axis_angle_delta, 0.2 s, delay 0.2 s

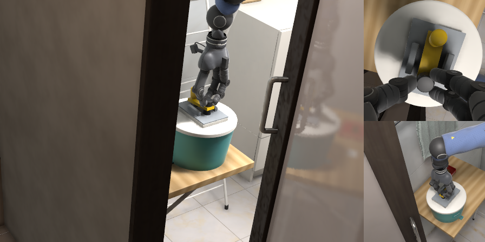R 777 -271 219, 0 0 -100, -92 -39 0, 17, tips 0 -22 176, 15 17 177, -15 18 177. Base. Camera 1647 1129 1083, -42 -75 -50, -89 44 10

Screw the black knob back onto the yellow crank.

position: 0.0 -0.1 0.0; rotation: 0.00 -0.01 -1.00 42.1; gripper: 0.2; thumb: 0.0 1.0 -0.4; index: 0.0 -0.6 -0.2; middle: 0.0 -0.6 -0.2
base: 0.0 0.0 0.0
